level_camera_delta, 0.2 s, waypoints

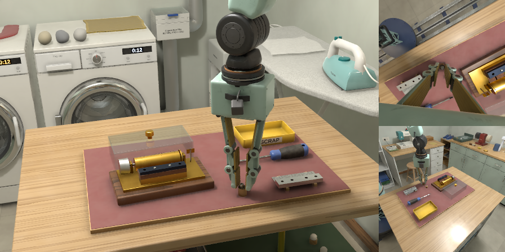R 101 594 1024, 1 100 0, -93 1 38, 21. Camera 652, -1 41 91, 100 3 0

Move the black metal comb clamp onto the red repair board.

R499488500500501500500
